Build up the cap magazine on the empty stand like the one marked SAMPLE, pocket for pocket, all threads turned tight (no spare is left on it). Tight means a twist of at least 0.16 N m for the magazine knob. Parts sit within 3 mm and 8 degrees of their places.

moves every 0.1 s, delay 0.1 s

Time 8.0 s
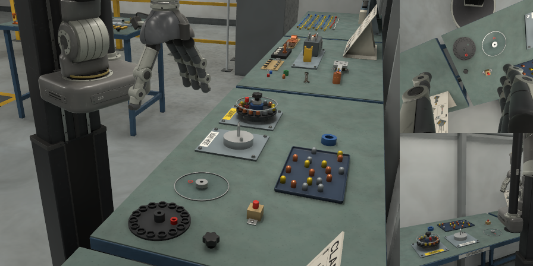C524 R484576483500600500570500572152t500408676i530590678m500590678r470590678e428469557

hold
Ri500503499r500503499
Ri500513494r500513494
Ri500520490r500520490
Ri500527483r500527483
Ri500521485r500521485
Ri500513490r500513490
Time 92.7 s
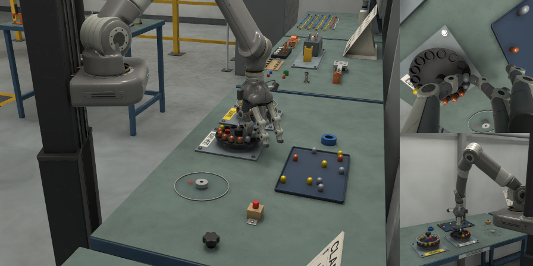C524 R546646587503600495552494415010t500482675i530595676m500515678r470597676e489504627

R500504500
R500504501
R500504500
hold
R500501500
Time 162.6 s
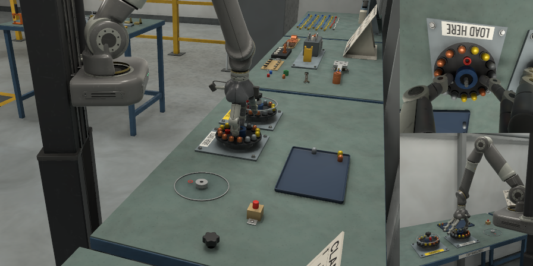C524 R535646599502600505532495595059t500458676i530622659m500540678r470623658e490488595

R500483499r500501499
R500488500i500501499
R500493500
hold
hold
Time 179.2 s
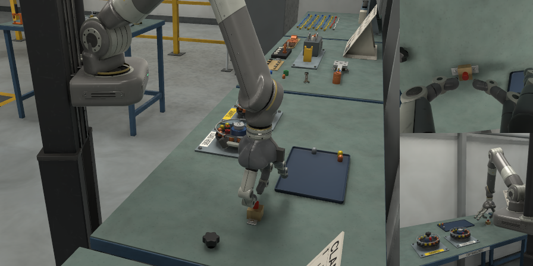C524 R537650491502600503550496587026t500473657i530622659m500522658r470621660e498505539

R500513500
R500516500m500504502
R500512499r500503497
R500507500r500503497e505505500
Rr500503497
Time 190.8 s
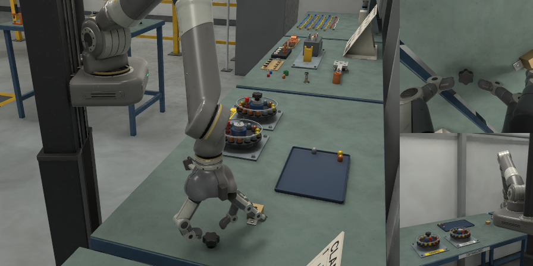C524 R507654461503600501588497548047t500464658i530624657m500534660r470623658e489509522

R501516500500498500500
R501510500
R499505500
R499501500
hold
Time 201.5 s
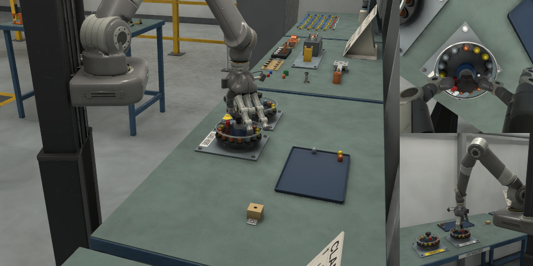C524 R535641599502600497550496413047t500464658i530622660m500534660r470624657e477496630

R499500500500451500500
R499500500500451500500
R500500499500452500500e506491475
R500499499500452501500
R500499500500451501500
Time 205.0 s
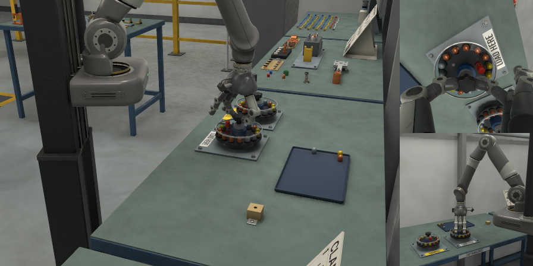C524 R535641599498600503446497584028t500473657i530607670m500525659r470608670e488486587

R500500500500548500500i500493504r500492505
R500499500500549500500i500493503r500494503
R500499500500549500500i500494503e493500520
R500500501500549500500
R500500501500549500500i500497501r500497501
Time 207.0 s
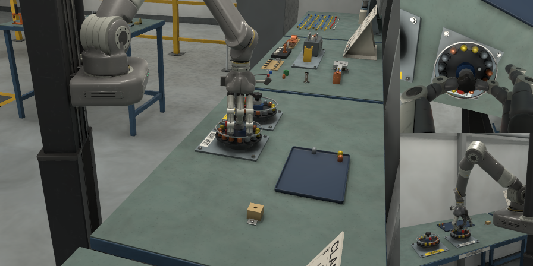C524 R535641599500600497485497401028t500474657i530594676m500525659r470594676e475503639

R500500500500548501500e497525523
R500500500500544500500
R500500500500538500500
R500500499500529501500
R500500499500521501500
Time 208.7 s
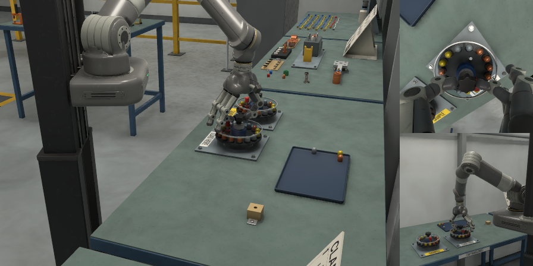C524 R535641599497600499410497457039t500468658i530597675m500531660r470597675e473517652

R500500500500480500500i500517488m500501500r500514490
R500500500500468500500i500513491r500511492
R500499500500458500500t500500501i500508494r500509493
R500499500500453500500i500503497r500505496
R499500500500452500500i500501499r500504497e502480481
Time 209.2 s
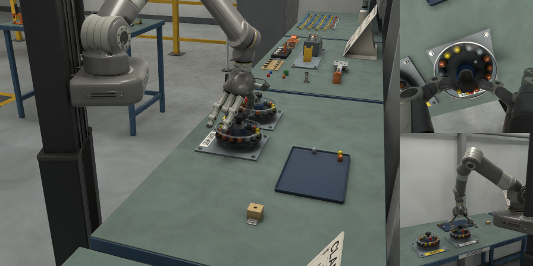C524 R535641599498600498441497419047t500464657i530623658m500534660r470621660e474510646

R499500500500451500500
R500500500500451500500i500501499
R500499499500451500500
R500499499500452500500
R500499500500452500500e505484475
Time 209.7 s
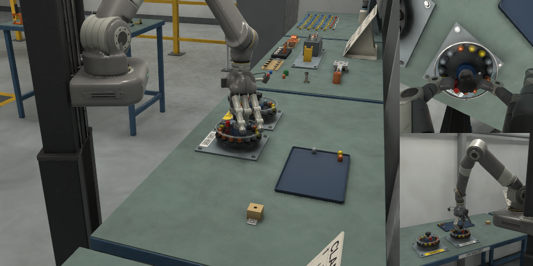C524 R535641599501600497533497406047t500464658i530624657m500534660r470625657e477498633

R500500501500451500500
R500500500501451500500
R500500499501452500500
R499499499500452500500e506490475
R499499500500451500500
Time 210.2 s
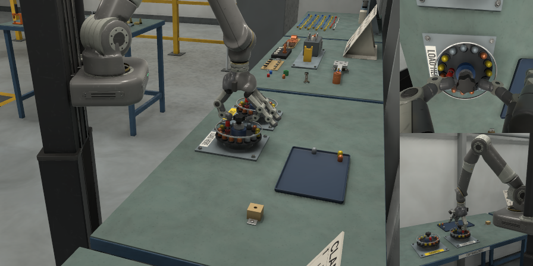C524 R535641599503600499596497472047t500464658i530624657m500534660r470625657e480490617

R500500500500451500500
R500500499500452500500
R500500500500452500500
R500500500500451500500e506498480
R501499500500451501500
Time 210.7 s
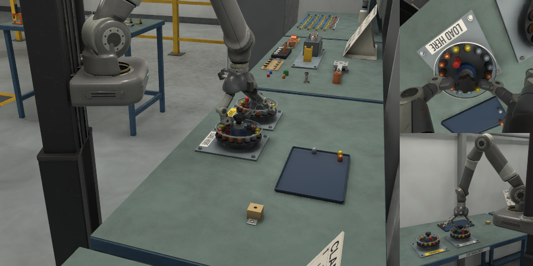C524 R535641599503600501577497564047t500464658i530624657m500534660r470625657e483486603

R500500500500451501500
R500500499501452500500
R500500499501452500500
R500500500500452500500e504500486
R500500500500452500500
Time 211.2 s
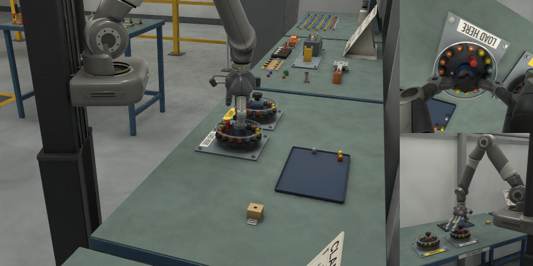C524 R535641599500600503491497600047t500464658i530624657m500534660r470625657e486486592

R500500500500456500500
R500500499500463500500
R500500500500471500500
R500500501500480500500
R500500500500490500500
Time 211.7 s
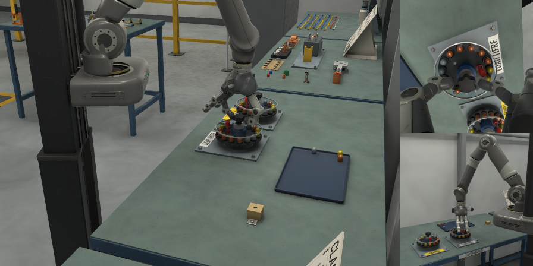C524 R535641599498600502423497564047t500464658i530624657m500534660r470625657e488486585

hold
hold
hold
R500500500500500500500t500507500m500492500
Rt500511500m500488500
Rt500510500m500488500
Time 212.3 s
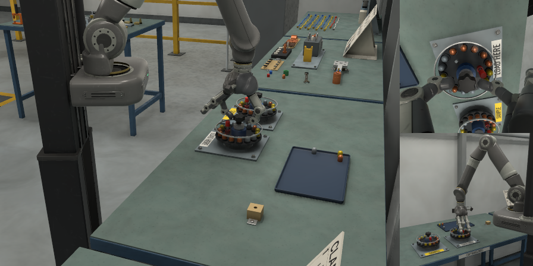C524 R535641599498600502418497557044t500465658i530624657m500533660r470625657e489486584

Rt500502499m500499499r500499501
Rt500503497i500495504m500494496r500496504
Rt500508495i500493506m500486492r500493506
Rt500511495i500492506m500481491r500492507
R500499500500501500500i500492506m500483492r500491507
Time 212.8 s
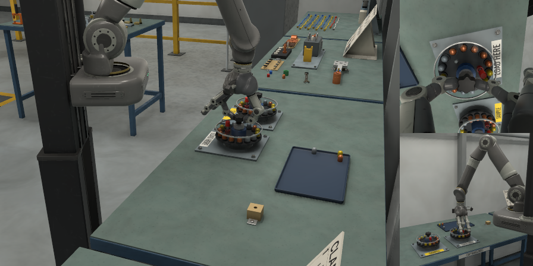C524 R535641599498600502418497557030t500473657i530621660m500526659r470621660e489486585

R500499500500510500500t500512495i500492506m500481491r500493505
R500499500500521500500i500492505r500494504
R500499500500533500500t500512495i500492505m500480491r500494504e496499512
R500499500500542500500i500492505r500494504
R500499500500547500500i500492505r500494503
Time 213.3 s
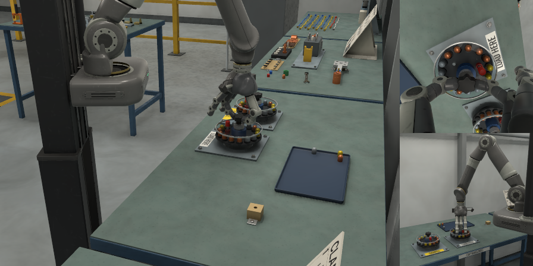C524 R535641599498600503439497580028t500473657i530608669m500525659r470609669e488486588

R500499500500549500500i500492504
R500499500500549500500i500492504r500497502
R500499500500549500500i500494503r500495503e495500520
R500499500500549500500
R500500501500549500500i500498501r500499500
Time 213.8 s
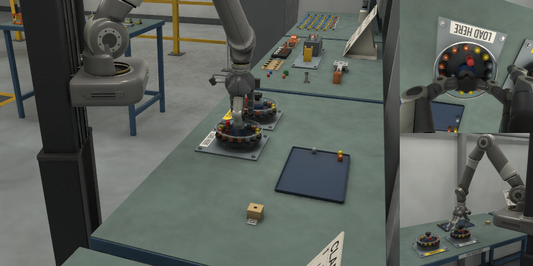C524 R535641599501600503529497596028t500473657i530597675m500525659r470602674e485486597

R500500501500549500500r500499500
R500499501500548500500e493504524
R500499501500548500500r500497501
R500500501500549500500
R500500500500549500500r500497501
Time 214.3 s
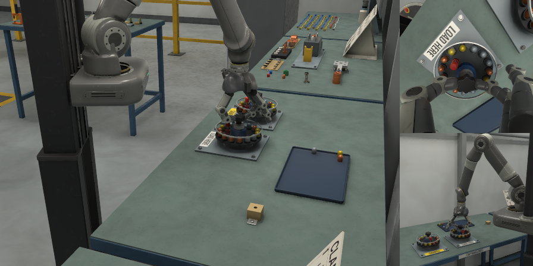C524 R535641599503600501595497531028t500473657i530595676m500525659r470598675e482487609

R500500501500549500500e492510529
R500500501500549500500
R500499501500549500500
R500500500500549500500
R500500500499549501500
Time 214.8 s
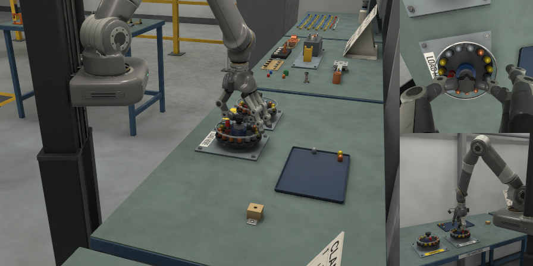C524 R535641599503600498579497439028t500473657i530595676m500525659r470595676e479493623

R500500500499549501500e493520532
R501500500500549500500
R501500500500549500500
R500500500500549500500
R500500500500549500500e495524525
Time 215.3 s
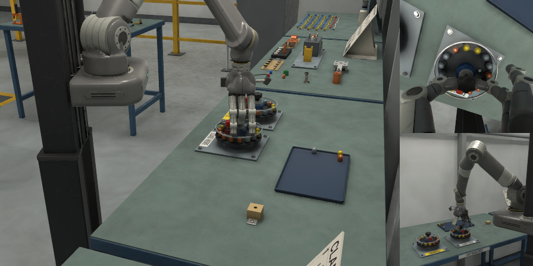C524 R535641599500600497495497400028t500473657i530595676m500525659r470595676e476503639

R500500500500548500500
R500500500499544500500
R500500500500538501500
R500500500500529501500
R500500500500521500500
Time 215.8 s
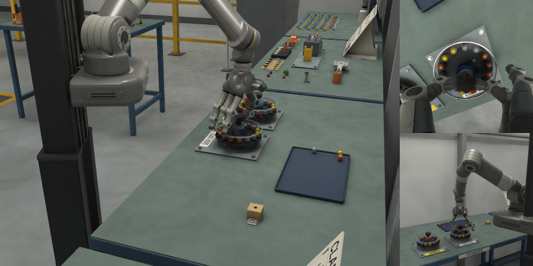C524 R535641599497600498420497440028t500473657i530595676m500525659r470595676e474515650

R500500500500511500500
hold
hold
Rt500509496m500485493
R500500500500499500500t500503499m500494498
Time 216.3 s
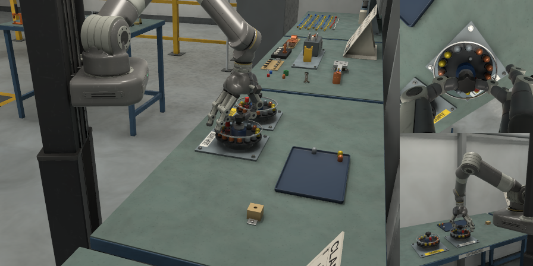C524 R535641599497600499410497457028t500473657i530595676m500525659r470595676e474518652

Rt500499500m500501500
Rt500498500m500501500
Rt500497500m500502500
Rt500496501m500503500
Rt500492500i500514492m500507500r500514492
R500500499500498500500t500493500i500520489r500517491
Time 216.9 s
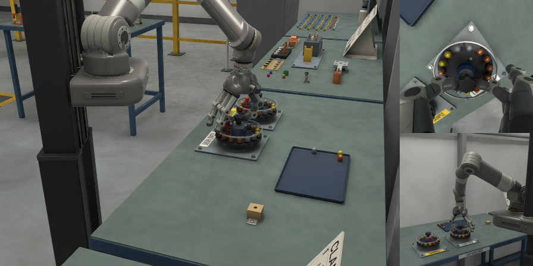C524 R535641599497600499410497457036t500469658i530595676m500529660r470596676e474518652

R500499499500490500500i500520488m500504500r500517490
R500499500500480500500i500515489r500514490
R500500500500468500500i500510492r500513490
R500500500500458500500i500507494
R500500500500453500500e501479483
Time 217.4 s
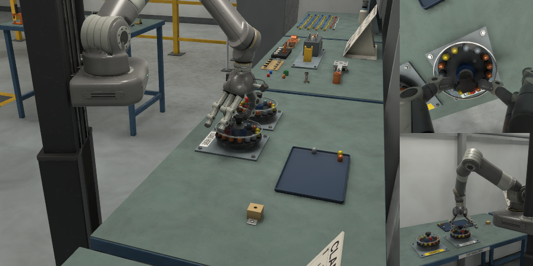C524 R535641599497600498434496425047t500464657i530622659m500534660r470621660e474513649

R500500500500452499500i500502498r500502498
R499499500500451500500
R499499500500451500500
R500500500500452500500e505481476
R500500500500452500500
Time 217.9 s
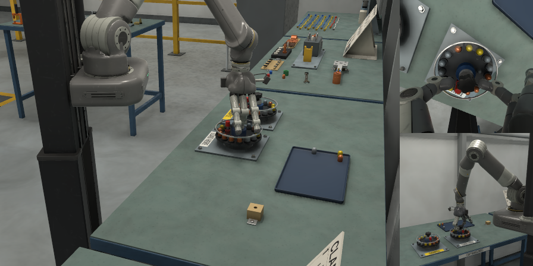C524 R535641599501600497523497403047t500463657i530624657m500534660r470624657e476501636

R500499500500451500500
R500499499500451500500
R500500499500451500500e507487474
R500500500500451500500
R499500500500451500500
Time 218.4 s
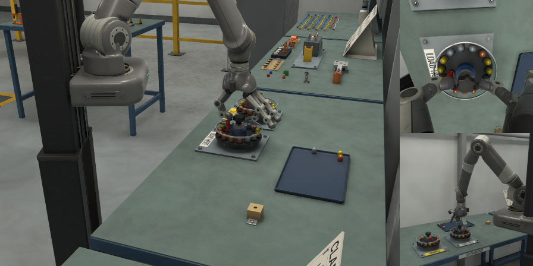C524 R535641599503600498593496464047t500463657i530624657m500534660r470624657e479492621

R500499499500452501500
R500499499501452501500
R500500500501451500500e506495477
R500500500500451500500
R499500500500452500500
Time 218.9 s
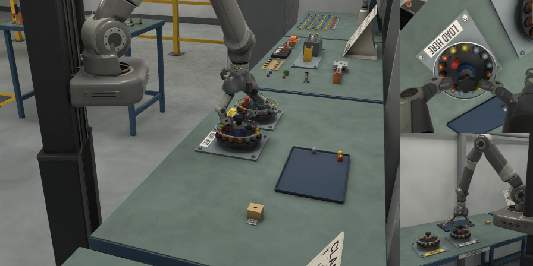C524 R535641599503600502583497556047t500463657i530624657m500534660r470624657e483487607

R500499500500452500500
R501499499500452500500
R500500499500451500500
R500501500500451500500
R500500500500451500500
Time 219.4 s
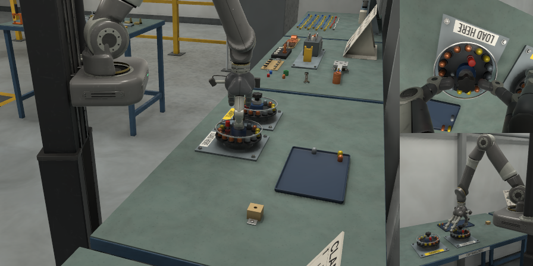C524 R535641599501600503501497600047t500463657i530624657m500534660r470624657e486486595

R500500500500452501500e505501486
R500500500500457501500
R500500500500463500500
R500500499500471500500
R500500499500480500500
